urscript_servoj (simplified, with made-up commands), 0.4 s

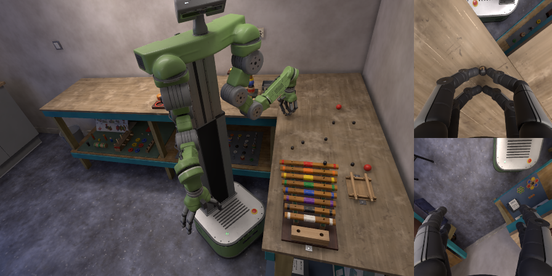R joints 28 -36 91 63 105 165 -13, 386 -361 145, 0 0 -100, 0 100 0, 126, tips 18 -74 147, 18 74 147, -18 74 147, -18 -74 147. L joints 87 -35 60 87 120 148 28, 96 502 43, 0 0 -100, -100 8 0, 11, tips 18 13 147, 18 -14 146, -18 -8 144, -18 6 144. Torso joints 739. Base. Camera 906 -571 955, -68 39 -62, 60 79 -15
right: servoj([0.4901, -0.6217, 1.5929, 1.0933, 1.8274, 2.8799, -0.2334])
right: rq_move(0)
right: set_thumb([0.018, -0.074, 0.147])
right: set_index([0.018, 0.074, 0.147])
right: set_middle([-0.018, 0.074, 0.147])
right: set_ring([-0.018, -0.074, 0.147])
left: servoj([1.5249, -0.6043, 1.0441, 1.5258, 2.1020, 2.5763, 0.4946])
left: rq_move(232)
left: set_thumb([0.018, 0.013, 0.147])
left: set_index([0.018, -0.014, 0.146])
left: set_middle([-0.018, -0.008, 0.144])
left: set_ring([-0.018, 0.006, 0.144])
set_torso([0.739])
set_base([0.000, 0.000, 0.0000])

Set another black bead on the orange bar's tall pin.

left: servoj([1.2491, -0.5110, 1.1136, 1.3932, 2.0421, 2.6515, 0.4287])
left: rq_move(255)
left: set_thumb([0.018, 0.008, 0.145])
left: set_index([0.018, -0.006, 0.143])
set_base([0.000, 0.000, -0.0001])
